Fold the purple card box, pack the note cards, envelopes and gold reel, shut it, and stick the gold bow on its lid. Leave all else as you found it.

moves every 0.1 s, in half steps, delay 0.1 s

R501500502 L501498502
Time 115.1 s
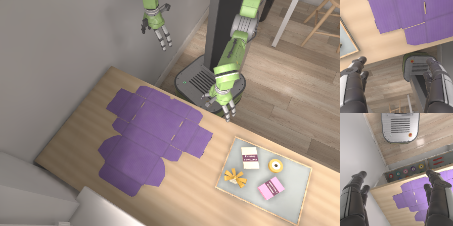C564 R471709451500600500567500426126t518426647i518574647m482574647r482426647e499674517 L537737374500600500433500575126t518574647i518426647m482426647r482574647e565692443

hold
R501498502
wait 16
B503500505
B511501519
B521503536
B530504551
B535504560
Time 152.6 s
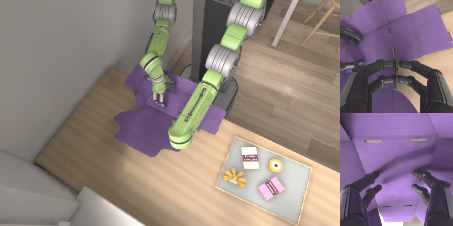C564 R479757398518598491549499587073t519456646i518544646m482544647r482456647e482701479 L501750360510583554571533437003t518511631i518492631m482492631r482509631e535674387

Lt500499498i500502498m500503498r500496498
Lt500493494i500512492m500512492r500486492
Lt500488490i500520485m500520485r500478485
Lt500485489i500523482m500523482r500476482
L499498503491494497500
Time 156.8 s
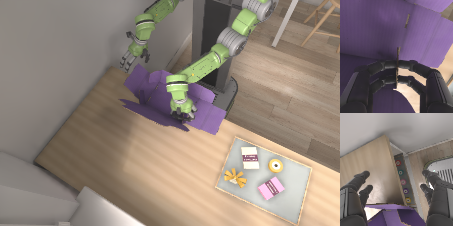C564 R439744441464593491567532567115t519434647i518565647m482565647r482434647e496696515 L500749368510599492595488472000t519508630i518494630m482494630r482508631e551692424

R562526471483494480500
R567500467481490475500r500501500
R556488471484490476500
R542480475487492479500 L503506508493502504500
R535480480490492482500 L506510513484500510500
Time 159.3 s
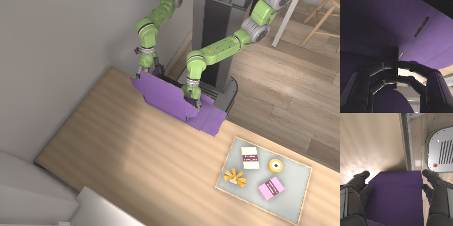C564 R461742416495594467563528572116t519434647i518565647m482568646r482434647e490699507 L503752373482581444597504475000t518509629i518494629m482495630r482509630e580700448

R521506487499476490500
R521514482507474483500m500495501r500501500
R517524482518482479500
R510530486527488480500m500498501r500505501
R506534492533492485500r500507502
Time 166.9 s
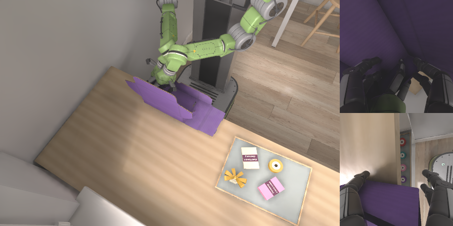C564 R463763417465591478548537579116t519433647i518565647m482566647r482436647e484703507 L469746402459591491416459466072t518544647i518456647m482456646r482547646e563702439

Lr500491504
Rr500501500 L500532500
Rr500501500 L506502498503496484500r500488503
Rt500502500r500500499 L517462494503494484500r500486502
L539438483506486485500r500484500
L568438475507476489500r500498498
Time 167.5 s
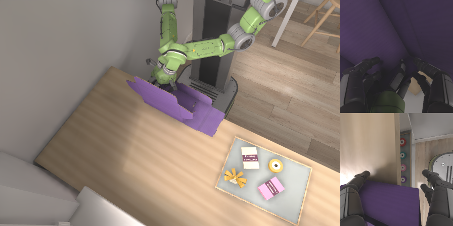C564 R463763417464591478548538580115t519434647i518565647m482566647r482435647e484703507 L471743402463592491415462464071t518544647i518456647m482456646r482542650e563701438

R506486500502498493500r500499501 L590456472507470489500r500505498
R513466496503496484500 L598470471508466491500r500507498
R513438494506494475500t500499500 L601482473508464491500
R507414496514494466500e510478461 L601490475506462492500e520494515
R502400493520498466500r500500499 L601494475505460490500
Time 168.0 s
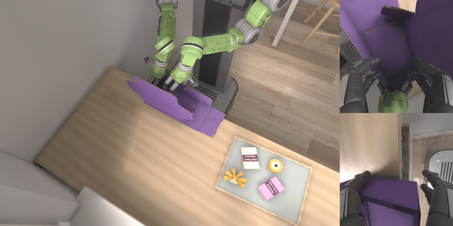C564 R465756416475595480549530582114t519435647i518565647m482566647r482434647e485702506 L494732394472595489426471439071t518544647i518456647m482456646r482543647e571697443

R504400486528504470500 L601496473506460492500
R513426477521520476500 L601504473504466492500
R525458468512538485500 L601514475502474493500
R529482467506548494500 L592528478503482495500
R531488466503552497500 L576536481
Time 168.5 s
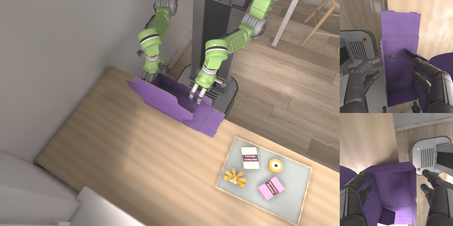C564 R468736412499600497564503576115t519434647i518565647m482566647r482434646e483694487 L521732387482597486447478418071t518544647i518456647m482456646r482543647e578696452

R530494465503552497500 L549528488
R528500465501552497500
R525524466500544500500
R520554470500534500500 L501500502
R511580482499520498500
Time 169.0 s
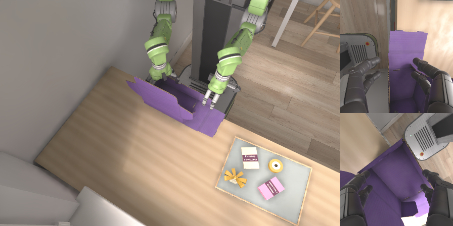C564 R476736402499600500592501538115t519434647i518565647m482566647r482434646e483696476 L532738384483598486450480416071t518544647i518456647m482456646r482543647e578697457

R503596495
R501584502
R501558504
R499538504498500501500
R499530504498500501500
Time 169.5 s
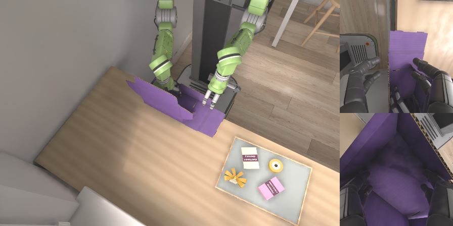C564 R478757400500600501595500530115t519434647i518565647m482566647r482434646e483703476 L532738384484598486450480416071t518544647i518456647m482456646r482543647e578697458

R499528504
hold
L499500496500500500500
Rt499500500r500500501
hold
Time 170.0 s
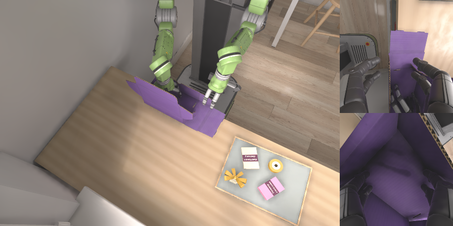C564 R478758399500600500595500530116t519434647i518566646m482566646r482434646e483703475 L532738384484598486450479416071t518544647i518456647m482456646r482543647e578697458

hold
hold
Rm500499501 L498500494
hold
hold
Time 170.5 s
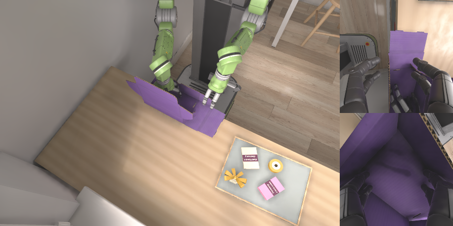C564 R478758399500600499595500530116t518434646i518566646m482566646r482434647e483703476 L532738384484598486450479416071t518544647i518456647m482456646r482543647e578697457

L493526485500504500500
Ri500499501 L486552477500508500500
L490552482
L492540488
L475524475
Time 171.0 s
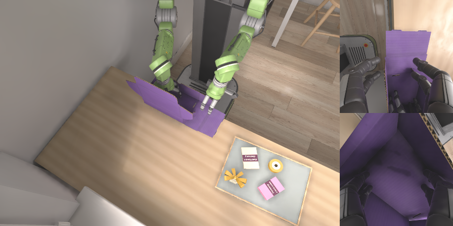C564 R478758399500600499595500530116t518434646i518566646m482566647r482434647e483703476 L531746381483598486447479418071t518544647i518456647m482456646r482543647e577699456

L454508458
L439500468
Ri500499501 L429500490
L427500514
L430500530m500502501
